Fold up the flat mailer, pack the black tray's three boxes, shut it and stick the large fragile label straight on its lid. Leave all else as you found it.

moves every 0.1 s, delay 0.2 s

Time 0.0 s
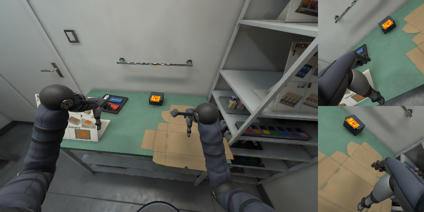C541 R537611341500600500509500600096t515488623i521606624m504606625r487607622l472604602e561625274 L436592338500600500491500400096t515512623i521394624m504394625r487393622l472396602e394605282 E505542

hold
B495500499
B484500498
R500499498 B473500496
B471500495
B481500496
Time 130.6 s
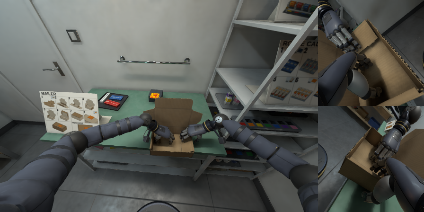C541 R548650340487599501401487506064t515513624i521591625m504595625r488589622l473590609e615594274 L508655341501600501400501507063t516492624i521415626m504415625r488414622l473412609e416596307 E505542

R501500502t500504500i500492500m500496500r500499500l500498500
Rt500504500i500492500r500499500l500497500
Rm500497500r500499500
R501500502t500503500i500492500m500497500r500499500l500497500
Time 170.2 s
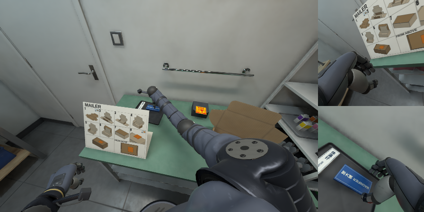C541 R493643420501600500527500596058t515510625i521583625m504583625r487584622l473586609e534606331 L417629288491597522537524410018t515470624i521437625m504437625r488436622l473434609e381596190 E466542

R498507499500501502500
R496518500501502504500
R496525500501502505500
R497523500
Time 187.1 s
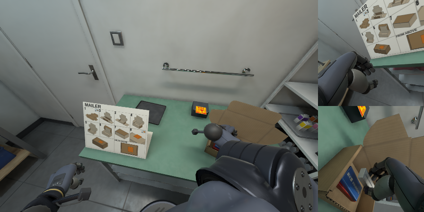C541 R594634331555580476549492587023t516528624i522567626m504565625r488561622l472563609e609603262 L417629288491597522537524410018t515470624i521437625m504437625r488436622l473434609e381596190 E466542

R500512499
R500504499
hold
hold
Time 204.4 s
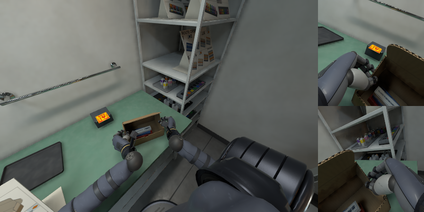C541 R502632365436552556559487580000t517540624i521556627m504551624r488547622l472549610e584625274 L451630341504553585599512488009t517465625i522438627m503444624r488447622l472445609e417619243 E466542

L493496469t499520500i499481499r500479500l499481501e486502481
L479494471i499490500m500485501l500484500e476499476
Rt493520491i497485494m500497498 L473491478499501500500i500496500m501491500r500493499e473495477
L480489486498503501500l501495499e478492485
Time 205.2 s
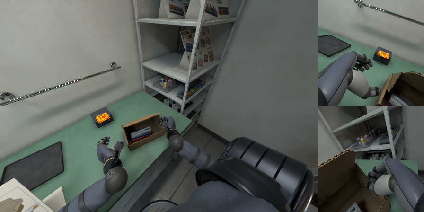C541 R502632365435552555559488580000t516539624i521555626m504551623r488547622l472549610e584625274 L442622324508559580596516479057t515489624i521417625m504418625r488416621l472415609e402615231 E466542

Ri498484494 L499478501483523512500e469464510
L499477502481526514500
L499476502479528515500
L500476502478530515500
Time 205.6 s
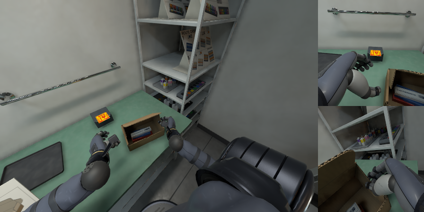C541 R502632365435552555559488580000t516539624i522555627m504550623r488547622l472549610e584625274 L442614324519576562583522449057t515489624i521417625m504417625r488416621l472415609e393605233 E466542

L501477502479530515500e482451517
L501479503479529514500e488453519
Rt493519491 L502481503480527513500e494457520
L502482502483524512500e501466520
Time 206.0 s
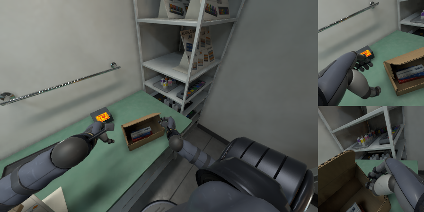C541 R502632365435552556559488580000t516539624i521555627m504551623r488547622l472549610e584625274 L442605323518595527548515414057t516489624i521417625m504417625r488416621l472415609e383586240 E466542

L502485501485520511500e503472518
L502488501488517508500
L504491505491512506500
L507495510495507504500
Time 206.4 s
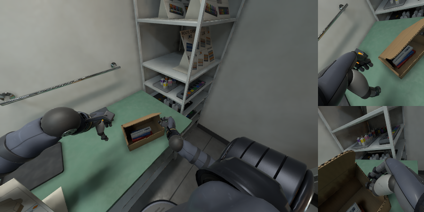C541 R502632365435552556559488580000t516539624i521554627m504550623r488547622l472549610e584625274 L442597322504600496512496401057t516489624i521417625m504417625r488416621l472415609e382568249 E466542

L514499520
L523502532
L531503543
L537503551500500500500
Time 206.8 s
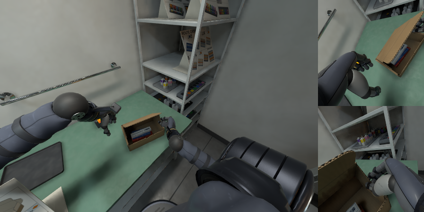C541 R502632365435552556559488580000t515539624i521554627m504550623r488547622l472549610e584625274 L448596331500600491506491401057t516489624i521417625m504417625r488416621l472415609e389565259 E466542

L540504556e550493541
L543506558e555481539
Rt493520492i499483493m500499500 L533505546e544476528
L516502523e520486511
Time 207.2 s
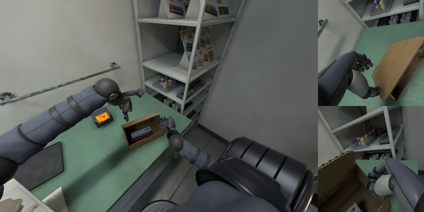C541 R502632365435552555559488580000t515539624i521554627m504550623r488547622l472549610e584625274 L463598350501599490506490401057t516489624i521417625m504417625r488416621l472415609e404564273 E466542

Le504498502
Ri496486494m500498499r499502501
hold
L501504496500497500500e496497498
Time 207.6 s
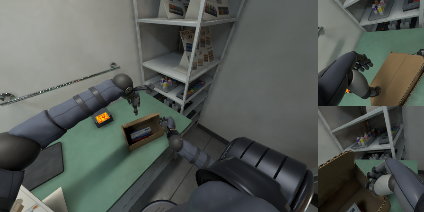C541 R502633365435552555559488580000t516538625i525553626m504550624r488546621l472549610e584626274 L469599359500600491506491401057t516489624i521417625m504417625r488416621l472415609e416558280 E466542

Ri498483493 L504509487500493500500e493494497
L506514481500493500500e493495497
Re501500501 L507518481500495500500e494502497
Ri496485494 L508520485501498500500e495507497
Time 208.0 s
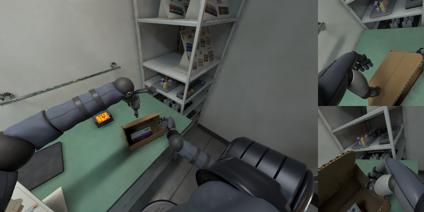C541 R502632365435552555559488580000t515538625i523554626m504549623r488547621l472549610e584625274 L470601355501600491512491401057t516489624i521417625m504417625r488416621l472415609e414556279 E466542

L506519489502499500500
L504517491506500501500t500501500e493515495
Rt496522491i498484493m500499500 L503516493512500503500e491520493
L501514495517500503500e489516492
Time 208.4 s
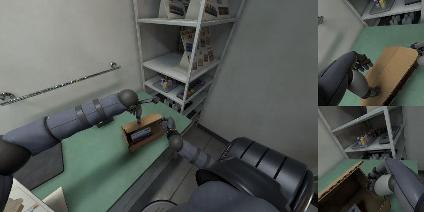C541 R502632365435552555559488580000t513537625i521553626m504549623r488547621l472549610e584625274 L473608349501600495516495401057t515489624i521417625m504417625r488416621l472415609e412558278 E466542

L500514497519500503500t499501501
Rt498522491i502483493 L499515499518500503500
L498516502516500503500
L496518507
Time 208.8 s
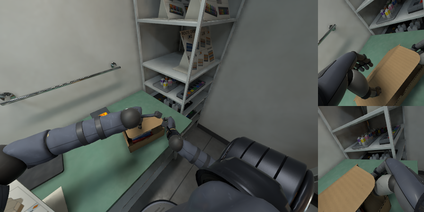C541 R502632365435553555558488580000t512537625i517552626m504549624r488547621l472549610e584625275 L473613348497598522515522404058t516490625i521417625m504417625r488416621l472415609e407566275 E466542

L493522514499500500500t499499500
L491524516494500499500
L493515511
Rt500523491r499504502 Lt500495500
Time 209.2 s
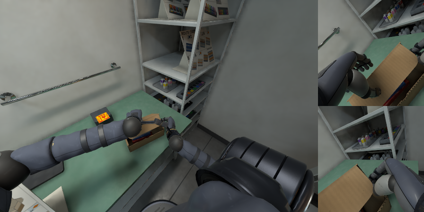C541 R502632365435552555558487580000t512537625i516552626m504549624r488546621l472549610e584625275 L472619352497597524515524404061t514493625i521417625m504417625r488416621l472415609e408570274 E466542

hold
Lt500493500
Rt500512496i503490496m500499499r499502501 L497506504501500501500t500492500
Rt499500500i500499500m500499500r500499500
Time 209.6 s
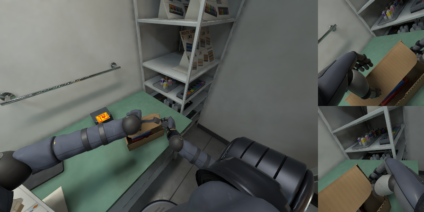C541 R502632365435552555558487580000t512537625i516552626m504549624r488546621l472549610e584625275 L472619352497597523515523404061t515493624i521417625m504417625r488416621l472415609e408570274 E466542

Rt500498500i499501500m500502500r500502500l500502500 Lt500491500
R499505500t500497500i498502500m500503501r500504500l500503500 Lt500491500
Rt500497499i498506500m500505500l500505500 Lt501491500
Rt501495499i499510499m500507500r499510501l500510500 Lt502492500
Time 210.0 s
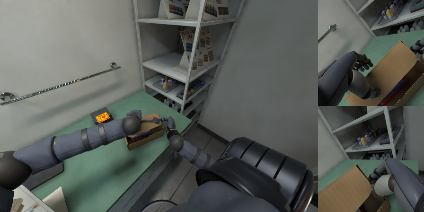C541 R502632365435552555558488580002t512535625i516553626m504550624r488545620l473550610e584625275 L471620352497597523515523404059t514491624i521417625m504417625r488416621l472415609e408570274 E466542

Rt502496499i501511500m500508501r499515502
Rt503496499i504508498m500507501r499515502l500505499 Lt503496500
Rt503498499i503503499m500504501l500505500 Lt503498500
Rt503499500i503499500r500502500 Li500502500
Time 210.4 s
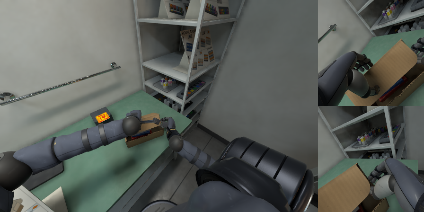C541 R502633365435553555558488581015t513530624i517562625m504559625r487560622l473560609e584625274 L471620352497597524515524404054t514485624i521416625m504417625r488416621l472415609e408570274 E466542

R502498497t502500501 Lt503500501
R506494491t502500501
R514492487r500499500 Lt502501501i500502500
R522493485t502501500i501500500e523486485 Li499502500
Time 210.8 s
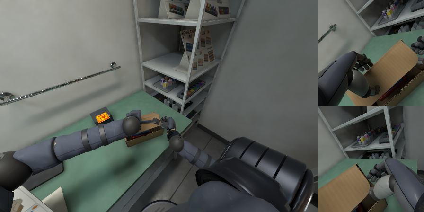C541 R503632363435553554558488581016t515530624i520561625m504561625r487562622l473563609e586624272 L471620352497597524515524404055t515487625i521416625m504417625r488416621l472415609e408570273 E466542

R527493490t500502500e527481488 L500501501t501501500i500501500
R529491500t499503500e528478496
R522491507499497498500
R508496509498492496500 Lt501500499i500499500
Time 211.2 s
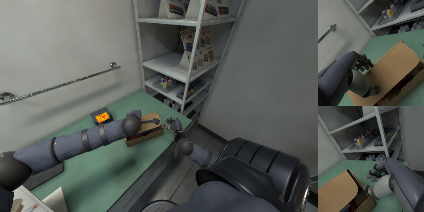C541 R514628359435553554558488581014t516531624i521561625m504561625r487562622l473563609e596617268 L471620352497597524515524404056t516488625i521418625m504417625r488416621l472415609e408570274 E466542

R498499509497487495500
R494501510496483494500 Lt501500500
R493501512495479492500e527451550
R492502514494476490500
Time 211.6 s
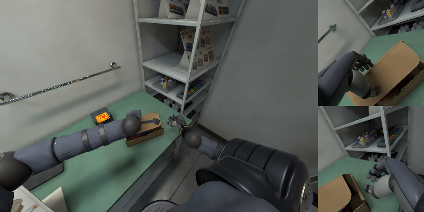C541 R515628362430560540542488590013t516533624i521561625m504561625r487562622l473563609e607605280 L471620352497597524515524404057t516489624i521417625m504417625r488416621l472415609e408570274 E466542

R491502515493473489500e514431562
R488503515492471488500e502429562 Lt500499500
R486502515493473489500e491437556
R490501513495480492500e487458539
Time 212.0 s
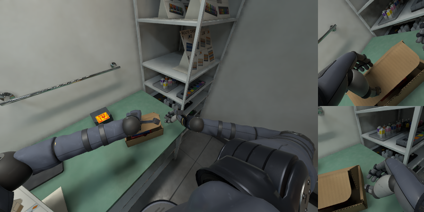C541 R511629366431572510508493599013t515533624i521561625m504561625r487562622l473563609e613585299 L471620352496597524515524404058t516490625i521417625m504417625r488416621l472415609e408570273 E466542

R495501511496486494500e489481522
R496501509497488495500
R494501508497487495500
R492503508497487495500 Lt499498500
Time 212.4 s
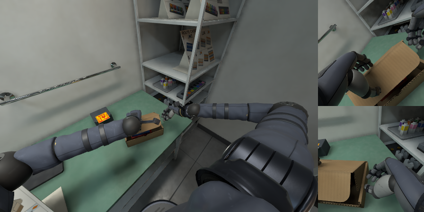C541 R508630371440579486479501598013t515533624i521561625m504561625r487562622l473563609e609566316 L471620352497597524515524404058t516490624i521417625m504417625r488416621l472415609e408570273 E466542

R492502505497489496500
R495501501
hold
R500499500
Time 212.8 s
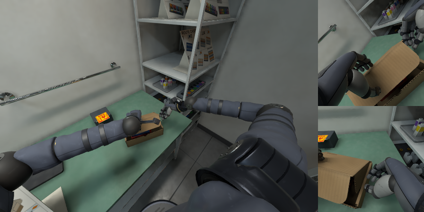C541 R505631373449582473463507593013t515533624i521561625m504561625r487562622l473563609e605572320 L471620352497597524515524404058t515490624i521417625m504417625r488416621l472415609e408570273 E466542

hold
hold
hold
R494510500500504500500t500495500i500504500m500505500r500505500l500505500
R489518499500508500500t500491500i500509500m500509500r500509500l500508500
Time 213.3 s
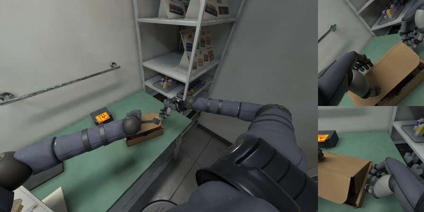C541 R505631373449582474463507593013t515533624i521561625m504561625r487562622l473563609e605572320 L471620352497597524515524404057t515490624i521417625m504417625r488416621l472415609e408570273 E466542

R491519499500507500500l500508500
R497515500 L499501500502501500500
R500509500 L499500500508504501500t499498500e493501495
Rt499499500 L499500499513507502500
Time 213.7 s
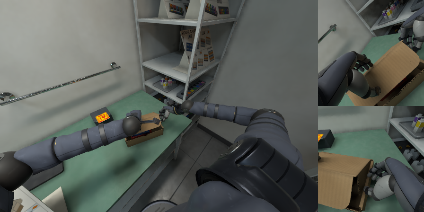C541 R502637373446582478471507596029t515525624i521569625m504569625r487570622l473571610e602579320 L471620352497597524515524404057t515490624i521417625m504417625r488416621l472415609e408570273 E466542

Rt497499500 L498501500511507501500
Ri499501500 L498504503506506500500
L497510509498503500500
L496515512492501500500
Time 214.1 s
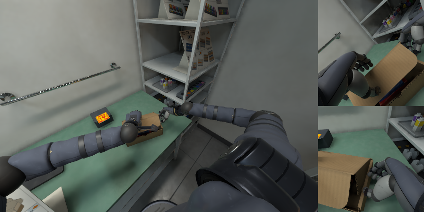C541 R502638374446582479471506596030t516524624i522569625m504570625r487571622l473572609e602580320 L471620353498593538506538408057t514489624i521417625m504417625r488416621l472415609e404572271 E466542

L497511510t500498500
L498505505498500500500
Ri499502501
Rt500500501 Lt500497500
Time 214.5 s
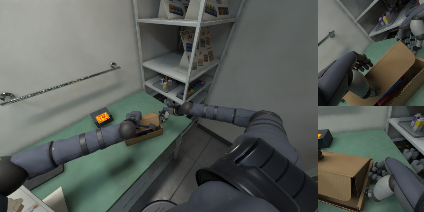C541 R502638374446582479471506596030t515524624i521569625m504570625r487571622l473572609e602580320 L470624355498595531504531405058t515490624i521417625m504417625r488416621l472415609e405572272 E466542

L499503502
Ri500502501 L498511500503502500500
L498519498506504500500t500497500e495513493
L498521495511503500500
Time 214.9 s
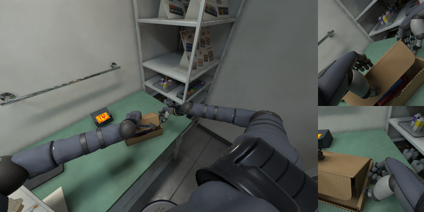C541 R502638374446582479471506596030t515524625i521569625m504570625r487571622l473572609e602580320 L470625356498595531504531405058t514490624i521417625m504417625r488416621l472415609e405573271 E466542

Rt500500499 L501518493514501500500t501496500i500502500
L502512495510500500500
Lt501495500
Ri500503500 Li500503500
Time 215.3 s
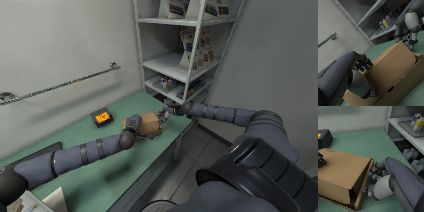C541 R502637374446582479471506596030t515524625i521569626m504570625r487571622l473572609e603580320 L469632354499589545501545411060t514490624i521415625m504416625r488416621l472415609e403582267 E466542

Li500503500
L500502500499501499500t502495500i500504500
L498503499494504500500t502494500
L496504498489506500500
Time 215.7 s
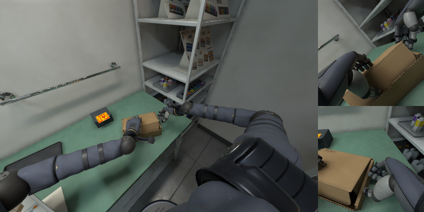C541 R502638373446582479471506596031t515524624i521570625m504570625r487571622l473572609e602580320 L469632353499589546501546411059t514490624i521416625m504416625r488416621l472415609e403582266 E466542

L496504497485504500500i500505500
L499504496483501500500t500498500
L501504495484500501500t499503500e507478512
L502506495486500501500t499504500i500505500m500503499e507482510
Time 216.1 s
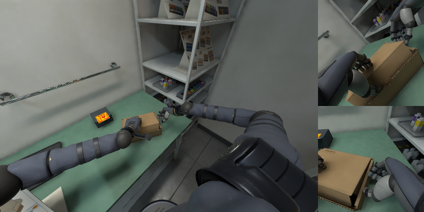C541 R502638373446582479471506596031t515524624i521570625m504570625r487571622l473572609e602580320 L469633351501596528496528404054t516485624i521416625m504415626r488416621l472415609e402574269 E466542

Ri499503501 L503510494489500500500t499504500m500503499e507491507
R500501499499501499500 L503512494492500500500m500503499
R503487500499505499500 L501503497495500500500m500501500
R506473501501507497500 L500491499m500499501
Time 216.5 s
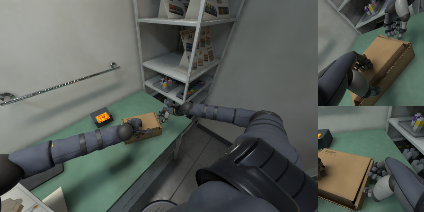C541 R502638373446582479472506596031t515524624i521570625m504570625r487571622l473572609e602580319 L469636349501599513496513401056t515489624i521418625m504418625r488416621l472415609e404570272 E466542

R510467501505503493500i500499500 L500484500i500501500
R513469499508496488500i501498499 L500482500i500497500
R516472498510490482500 L500483500
R518476497511485476500 L500484500i500497500
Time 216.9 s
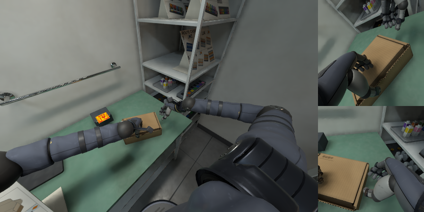C541 R506627374451586486477504597032t515524624i520572626m504570625r487571622l473572609e605573319 L470633348501599510496510401055t515489624i521421625m504417625r488416621l472415609e405567272 E466542

R519479496513480472500 L500484501
R519483495513478471500 L500485501
R512490496508485481500 L500491500e500492501
R504497499503494493500 Le500494501
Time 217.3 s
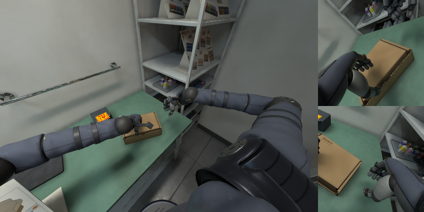C541 R515618373488599496455499589031t515524624i521570625m504570625r487571622l473572609e606564320 L470626348501599510496510401057t515489624i521417625m504417626r488416621l472415609e404563272 E466542

R499501500 L500500499
hold
hold
hold
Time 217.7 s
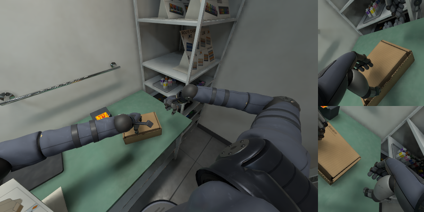C541 R517616372500600500446500584031t515524624i521570625m504570625r487571622l473572609e605564321 L470624348501599510496510401057t515489624i521417625m504417626r488416621l472415609e403561272 E466542

L500500500e499517497
Le498533493
R500500500 Le500539491
L499500500e503538491
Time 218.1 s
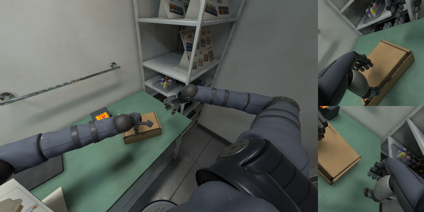C541 R517616372500600500446500584031t515524624i521570625m504570625r487571622l473572609e605564321 L470624348501599510496510401057t515489624i521417625m504417626r488416621l472415609e403568271 E466542

Le506538491
Le509538490
Le512537490
Le512529492
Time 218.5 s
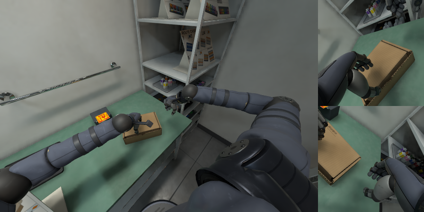C541 R517616372500600500446500584031t515524624i521570625m504570625r487571622l473572609e606564321 L470624348501599510496510401057t515489624i521417625m504417626r488416621l472415609e404580268 E466542

hold
L500500500
hold
hold
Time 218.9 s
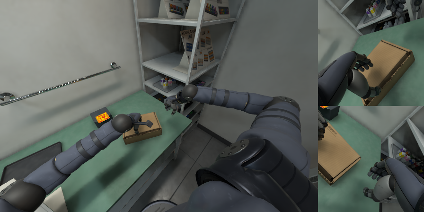C541 R517616372500600500446500584031t515524624i521570625m504570625r487571622l473572609e606564321 L470624348501599510496510401057t515489624i521417625m504417626r488416621l472415609e408592265 E466542

hold
L468493500509496502500t500491500i500509500m500509500r500508500l500508500
L436487500518492503500t500488500i500512500m500512500r500512500l500512500
L424488499522490503500t500488500i500511500m500512500r500512500l500511500
L429490499523490504500t500495499i500502499m500501499r500506500
L437493502522490504500t499500500i500502500m500502500
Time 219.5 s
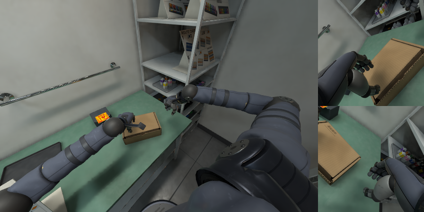C541 R517616372500600500446500584031t515524624i521570625m504570625r487571622l473572609e605564321 L456622348497597523501523403044t515483624i521424625m504424626r488423621l472421609e400593257 E466542

L444495504522490504500t500498500i500503500m500502500r500501500l500501500e487515463
L449498506522490504500t501490498i500507499m500506499
L454500507522490504500t500498500i500501500m500501500
L462506509522490504500
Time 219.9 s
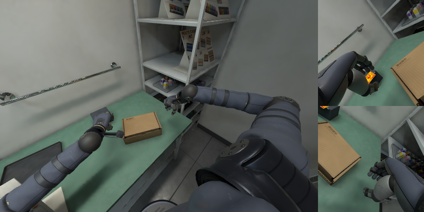C541 R517616372500600500446500584031t515524624i521570625m504570625r487571622l473572609e605564321 L426617351485582555514557419032t515477624i521430625m504429625r488429621l472427609e390601236 E466542

L471516510522490504500e525532489
L482534511520491504500e527527499
L489549511518491504500e530521509
L495543508514494503500
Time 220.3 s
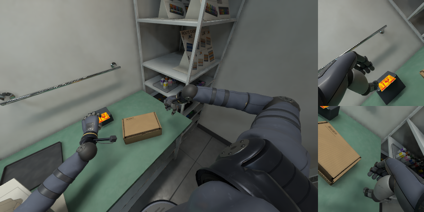C541 R518616372500600500446500584031t515524624i521570625m504570625r487571622l473572609e606564321 L410621356472560575520580443030t515475624i521430625m504430625r488429621l472427609e399612232 E466542

L499521504
L500504501502500500500
L500499499
hold
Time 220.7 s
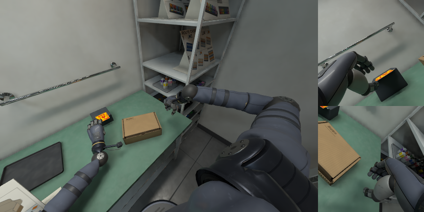C541 R517616372500600500446500584031t515524624i521570625m504570625r487571622l473572609e606564321 L408634359465547581521588458031t515476624i521430625m504430625r488430621l472427609e406616234 E466542

Lt500502501i500498501m500501500
Lt500509502i499489502m500509494r500505498l500501500
Lt500520502i497479502m501520479r501519486l503514495
Lt500530499i495470498m502525460r502530466l506531480
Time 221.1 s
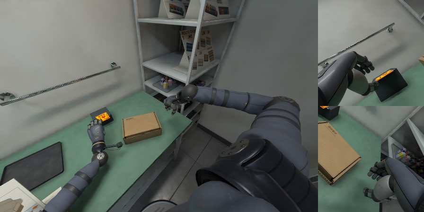C541 R517616372500600500446500584031t515524624i521570625m504570625r487571622l473572609e606564321 L408634359465547581521588458032t515477625i521429626m504430625r488430621l472427609e406616234 E466542

Lt501525498i495478497m502517459r502524456l506532462
Lt500518496i496485496m501505474r501512463l502519457
Lm500501490
Lt500504499i500496499m500500495r500501492l501498488
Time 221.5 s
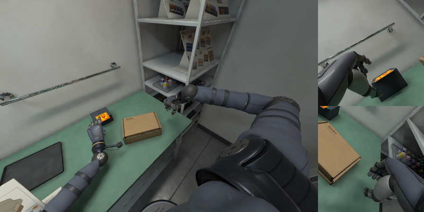C541 R517616372500600500446500584031t515524624i521570625m504570625r487571622l473572609e606564321 L408634359465547581521588458060t515504625i517401626m506456588r489459590l477457590e406616234 E466542

Lm500501496r500500497l500499497
Lr501500498l500500498
hold
Li500501500r500499497
